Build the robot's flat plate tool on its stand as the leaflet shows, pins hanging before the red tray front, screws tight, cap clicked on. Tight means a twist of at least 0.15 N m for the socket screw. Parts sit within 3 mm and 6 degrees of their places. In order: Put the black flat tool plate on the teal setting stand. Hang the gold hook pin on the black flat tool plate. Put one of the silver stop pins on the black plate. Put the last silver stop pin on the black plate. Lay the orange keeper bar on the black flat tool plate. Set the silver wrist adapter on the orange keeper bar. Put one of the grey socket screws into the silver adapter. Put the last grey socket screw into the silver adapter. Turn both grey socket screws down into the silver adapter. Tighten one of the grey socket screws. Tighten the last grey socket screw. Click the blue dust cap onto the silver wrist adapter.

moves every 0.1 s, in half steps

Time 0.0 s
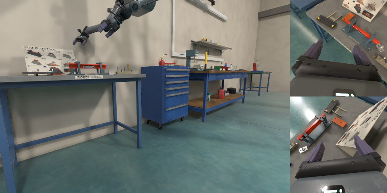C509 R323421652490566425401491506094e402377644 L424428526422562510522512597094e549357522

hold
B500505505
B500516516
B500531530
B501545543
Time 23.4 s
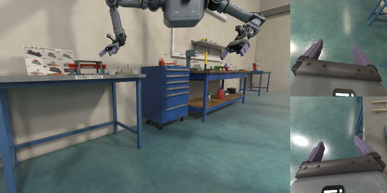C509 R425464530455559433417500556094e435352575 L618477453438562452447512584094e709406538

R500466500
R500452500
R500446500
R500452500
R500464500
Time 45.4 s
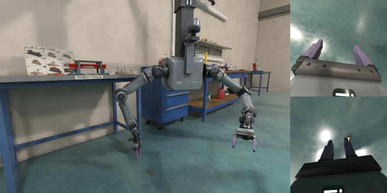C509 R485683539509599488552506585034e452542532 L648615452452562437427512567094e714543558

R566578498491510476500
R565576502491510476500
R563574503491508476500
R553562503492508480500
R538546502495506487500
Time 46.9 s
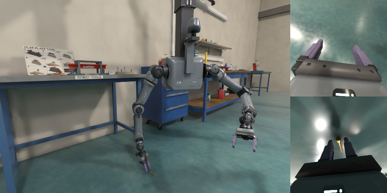C509 R504713539531593478559500581034e485572546 L648615452452562437427512567094e714543558

R502514498
hold
hold
R496500501500500502466
hold
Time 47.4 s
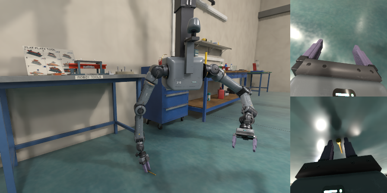C509 R504714539530593478559500581034e489574547 L648615452452562437427512567094e714543558

hold
hold
hold
hold
hold
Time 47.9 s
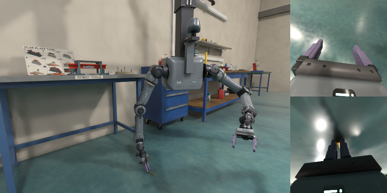C509 R504714539530593478559500581014e489574547 L648615452452562437427512567094e714543558

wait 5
R502500500
hold
hold
hold
hold
R500496500e503498497 L500496500
R500490500e503490497 L500488500e500490500
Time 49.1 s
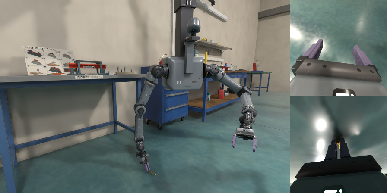C509 R504713539530593478559500581014e489574546 L648614452452562437427512567094e714543558

R500480498e500480500 L500480500e500480500
R500472500e500472502 L500474500e500472500
R500466500e502466500 L500466500e500466500
R500458500e494460499 L500460500e500460500
R500452500e484452497 L500452500e502456500
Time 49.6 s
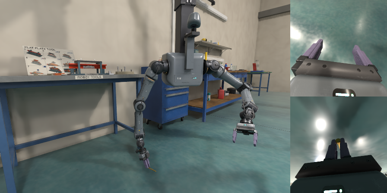C509 R504704539530593478559501581014e488565546 L648605452452562437427512567094e714535558

R498448500e478450495 L500448500e504454501
R500454500e490456498 L500456500e502458500
R500460500e502460500 L500462500e500460500
R504458501e500460500 L500458500e500460500
R502456500e496458499 L500456500e500458500
